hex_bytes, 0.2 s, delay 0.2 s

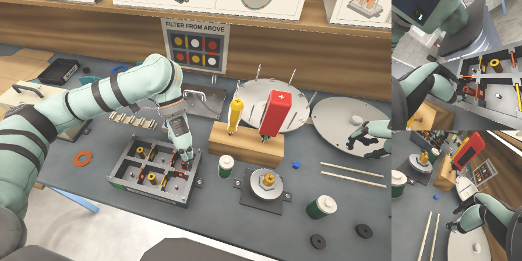R 358 395 225, 0 100 0, -72 0 69, 12, tips 12 22 105, 13 57 106, 6 36 62. L -50 431 240, -1 100 -2, -48 2 88, 13, tips 12 -22 104, 13 -57 105, 5 -37 61. Base. Head 17 46. Camera 1350, -3 80 60, 100 4 0

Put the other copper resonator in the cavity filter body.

800800800800800800D8A80080080080080080080080080080A8557DA7E27FF780C7380A83C8008017D5801800800800800800800800800
